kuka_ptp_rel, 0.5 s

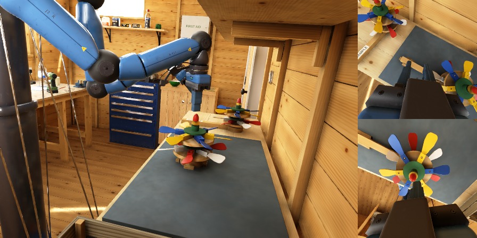R joints -36 41 72 1 -111 -1, 548 131 241, 2 4 -100, 61 -79 -1, 0. L joints 20 -2 129 0 -84 0, 505 370 254, 64 23 -73, 34 -94 0, 33. Torso joints 836. Base. Camera 660 -696 432, -20 94 -27, 97 22 8

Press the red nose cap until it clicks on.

R: PTP_REL {A1 -1.21, A2 3.23, A3 -7.47, A4 -0.66, A5 2.26, A6 -5.75}
L: PTP_REL {A1 -0.05, A2 -0.03, A3 0.06, A4 -0.04, A5 -0.01, A6 0.03}
